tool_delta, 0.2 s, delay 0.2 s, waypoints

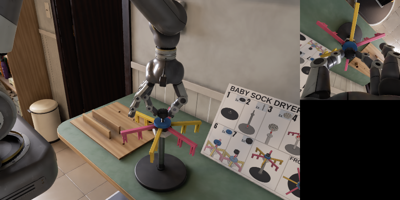R 45 394 688, -1 100 0, -99 -1 16, 27, tips 0 -27 175, 30 94 176, 0 23 178, -30 94 176. Base. Camera 1497, 0 46 89, 100 -1 0

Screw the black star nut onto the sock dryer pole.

R501500511500500500486t500514495i500500500m500476491r500500500 B501500500
